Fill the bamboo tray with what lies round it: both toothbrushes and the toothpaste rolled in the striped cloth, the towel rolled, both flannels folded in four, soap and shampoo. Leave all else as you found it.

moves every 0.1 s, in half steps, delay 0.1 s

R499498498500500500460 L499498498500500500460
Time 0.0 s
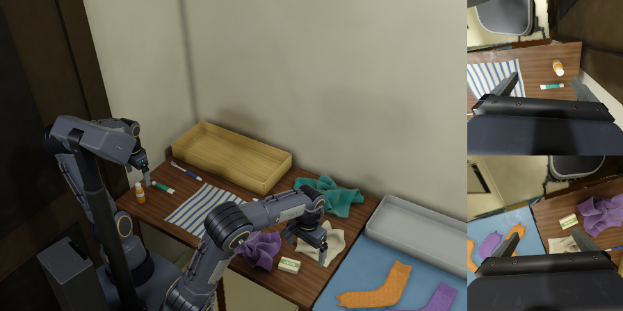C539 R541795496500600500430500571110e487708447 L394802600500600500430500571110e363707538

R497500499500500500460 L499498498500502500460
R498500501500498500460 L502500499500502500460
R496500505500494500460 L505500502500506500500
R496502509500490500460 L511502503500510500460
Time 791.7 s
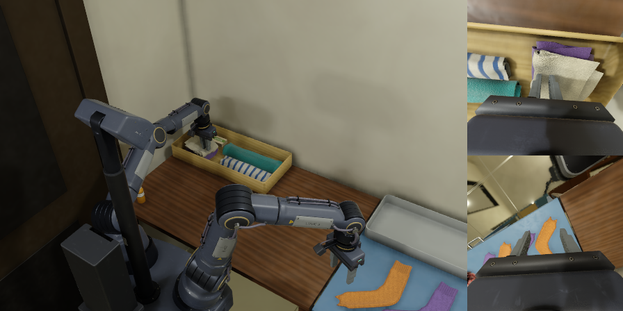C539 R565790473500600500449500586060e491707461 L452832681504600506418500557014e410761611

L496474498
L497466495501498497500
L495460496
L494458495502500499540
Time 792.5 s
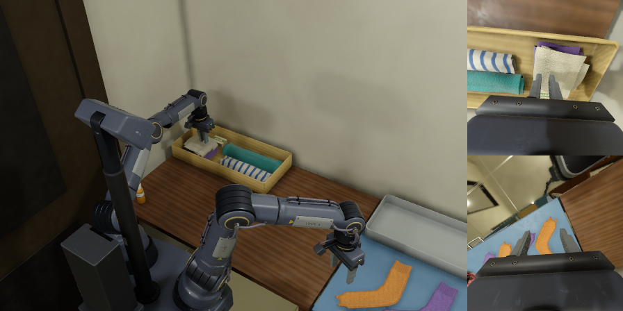C539 R565790473500600500449500586060e491707461 L451820679505600506418501557014e407753609

L480464475498500501533
L479468473
L475472471
L474476469498500501500
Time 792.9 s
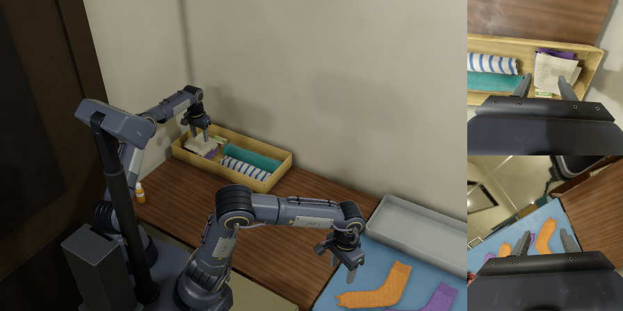C539 R565790473500600500449500586060e491707461 L447813675504600506418500557060e403745606

L470480467
L469484466498500501500
L463486460497500502500
L459486455
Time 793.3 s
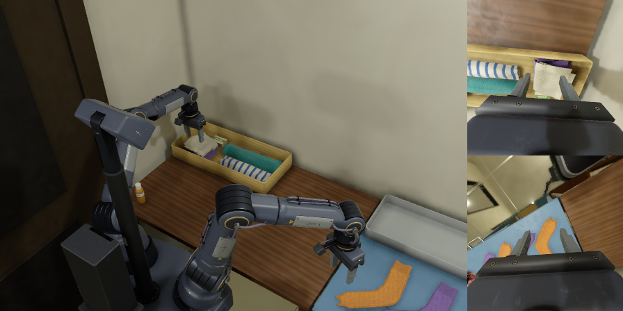C539 R565790473500600500449500586060e491707461 L442809668504600505418500557060e396736601

L454488451497500502500
L451488447497500502500
L451490447497500502500
L447488444496500501500
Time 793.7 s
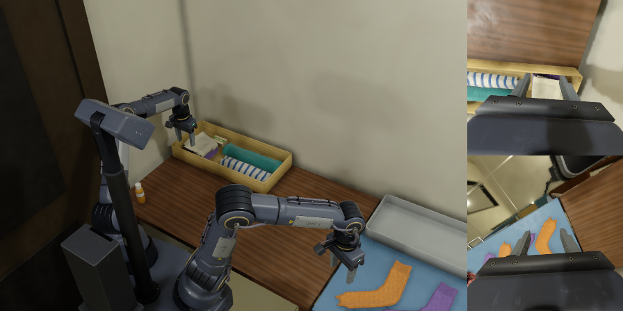C539 R565790473500600500449500586060e491707461 L433806659502600503418500557060e388727595

L446490443494500502500
L446490443495500503500
L447492444495500503500
L446492443
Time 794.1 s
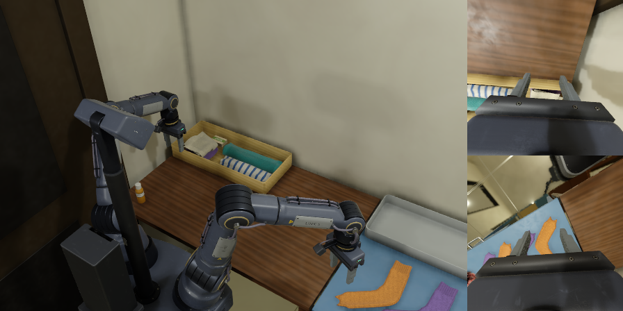C539 R565790473500600500449500586060e491707461 L422805647501600500418500557060e380720586

L448494446497500502500
L450496449497500502500
L454496451497500502500
L458498454497500502500
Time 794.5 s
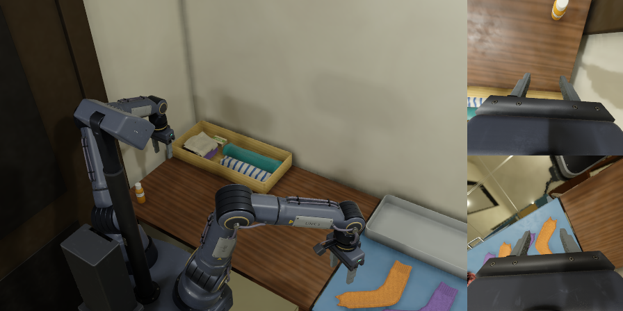C539 R565790473500600500449500586060e491707461 L412803636499600498418500557060e373714577

L460500457497500502500
L460504460
L461508461498500501500
L462512459497500502500
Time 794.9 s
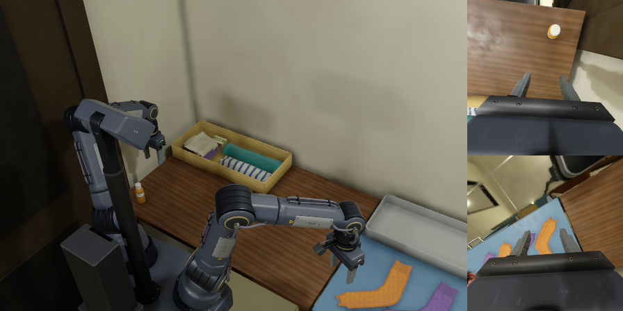C539 R565790473500600500449500586060e491707461 L403804627498600496417500556060e368711569

L462516459
L461518461
L465518463498500501500
L469518466
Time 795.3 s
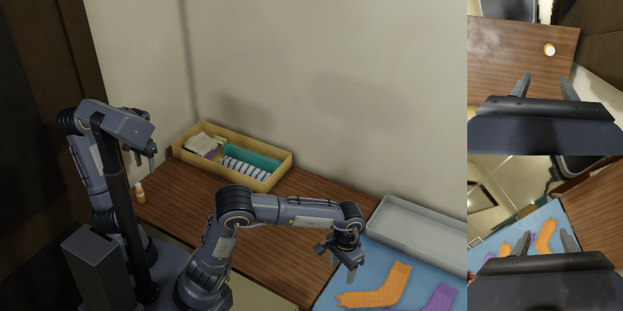C539 R565790473500600500449500586060e491707461 L396807619497600495417500556060e364709562

L472516471498500501500
L475514474
L482512481
L489508488
